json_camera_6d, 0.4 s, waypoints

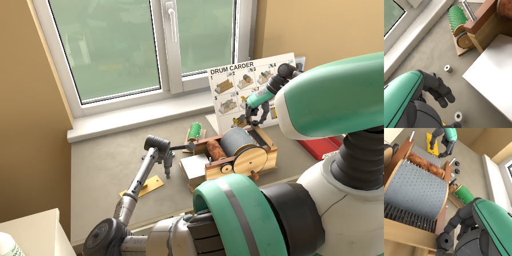R 245 -24 1141, 6 81 59, -100 8 -2, 15, tips 15 26 124, 16 68 125, 7 44 71, -9 40 63, -22 39 57. L -89 149 1086, 3 81 58, 5 58 -81, 30, tips 15 -25 124, 23 -69 125, 6 -69 125, -10 -40 66, -21 -39 60. Base. Camera 1655, -5 -80 -59
{"right": {"position": [0.245, -0.024, 1.141], "rotation": [0.061, 0.586, -0.808, -0.996, 0.083, -0.015], "gripper": 0.015, "thumb": [0.015, 0.026, 0.124], "index": [0.016, 0.068, 0.125], "middle": [0.007, 0.044, 0.071], "ring": [-0.009, 0.040, 0.063], "little": [-0.022, 0.039, 0.057]}, "left": {"position": [-0.089, 0.149, 1.086], "rotation": [0.998, -0.053, 0.026, 0.052, 0.582, -0.811], "gripper": 0.030, "thumb": [0.015, -0.025, 0.124], "index": [0.023, -0.069, 0.125], "middle": [0.006, -0.069, 0.125], "ring": [-0.010, -0.040, 0.066], "little": [-0.021, -0.039, 0.060]}, "base": [0.000, 0.000, 0.000]}

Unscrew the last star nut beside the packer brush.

{"right": {"position": [0.245, -0.025, 1.141], "rotation": [0.061, 0.586, -0.808, -0.996, 0.083, -0.015], "gripper": 0.000, "thumb": [0.012, 0.038, 0.122], "index": [0.017, 0.055, 0.123], "middle": [0.007, 0.044, 0.071], "ring": [-0.009, 0.040, 0.062], "little": [-0.021, 0.039, 0.057]}, "left": {"position": [-0.089, 0.149, 1.086], "rotation": [0.998, -0.053, 0.026, 0.052, 0.582, -0.811], "gripper": 0.030, "thumb": [0.015, -0.025, 0.124], "index": [0.023, -0.069, 0.125], "middle": [0.006, -0.069, 0.125], "ring": [-0.010, -0.040, 0.065], "little": [-0.021, -0.039, 0.060]}, "base": [0.000, 0.000, 0.000]}
